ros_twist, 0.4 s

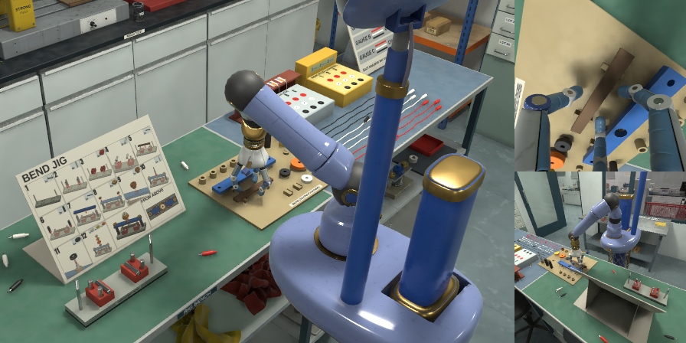R 470 -118 35, 0 -1 -100, 100 -3 0, 59, tips 0 -38 147, 33 19 147, -32 19 147. Base. Camera -541 1114 1218, 51 -64 -58, -75 -66 5

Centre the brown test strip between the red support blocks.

twist: {linear: {x: 0.000, y: -0.001, z: -0.008}, angular: {x: 0.00, y: 0.00, z: 0.00}}
gripper: {position: 0.049}
thumb: {thumb_x: 0.000, thumb_y: 0.013, thumb_z: -0.003}
index: {index_x: -0.017, index_y: -0.010, index_z: -0.002}
middle: {middle_x: 0.017, middle_y: -0.009, middle_z: -0.003}
cmd_vel: {linear: {x: 0.000, y: 0.000}, angular: {z: 0.000}}
